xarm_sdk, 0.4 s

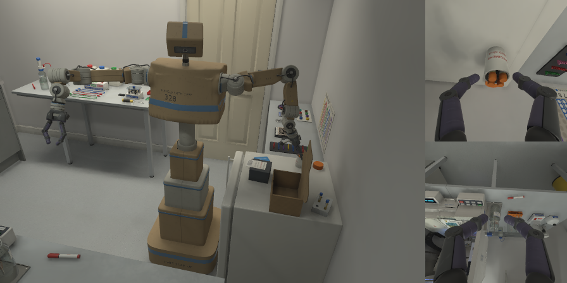R 533 -486 298, 50 0 -87, 0 100 -1, 29, tips 0 -23 146, 0 23 146. L -14 692 82, -11 44 -89, -97 -25 0, 61, tips 0 39 146, 0 -39 146. Base. Camera 1540 442 991, -86 -16 -49, -20 98 4
right.set_servo_cartesian([533.3, -485.8, 298.0, -179.6, 29.9, -179.5])
right.set_gripper_position(195)
right.move_thumb(0.0, -22.9, 145.8)
right.move_index(0.0, 22.6, 146.2)
left.set_servo_cartesian([-13.6, 692.0, 81.8, -180.0, 26.9, -75.4])
left.set_gripper_position(412)
left.move_thumb(0.0, 38.8, 145.7)
left.move_index(0.0, -38.9, 146.4)
base.move(0.0, 0.0, 0.0)

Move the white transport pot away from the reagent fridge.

right.set_servo_cartesian([533.5, -485.2, 298.2, -179.5, 29.9, -179.5])
right.move_thumb(0.0, -22.6, 145.7)
right.move_index(0.0, 23.5, 146.2)
left.set_servo_cartesian([-14.3, 696.4, 58.3, -180.0, 26.9, -75.4])
left.set_gripper_position(310)
left.move_thumb(0.0, 30.9, 145.7)
left.move_index(0.0, -30.9, 146.4)
base.move(0.0, 0.1, 0.0)
